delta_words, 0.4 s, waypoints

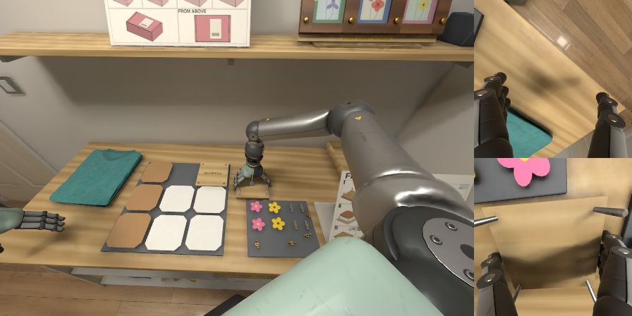R 70 678 499, 0 100 -1, -100 0 3, 126, tips 0 -90 136, 23 79 144, 0 79 144, -23 79 143. L -690 595 225, 1 100 0, -84 1 -54, 126, tips 0 81 142, 23 -80 144, 0 -80 144, -23 -80 144. Base. Head -27 45. Camera 692, 0 71 71, 100 0 0

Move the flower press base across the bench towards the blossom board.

R right 1 up 22 tipaway 0t500495495i500510493m500509493r500510493 L right 0t500500499i500500500m500500500r500500500 B500500500
